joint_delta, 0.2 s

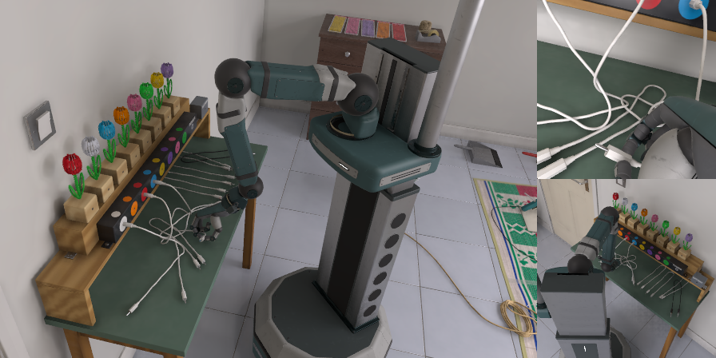R joints 21 76 120 -59 43, 468 -123 15, 35 30 -88, 58 -81 -5, 0, tips 17 34 106, 19 56 108, 7 44 65. Torso joints 730. Base. Camera 877 855 1040, -44 -68 -59, -86 50 7

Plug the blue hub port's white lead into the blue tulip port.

R501405555594634499t501507497i502492495m500501499 B500500500
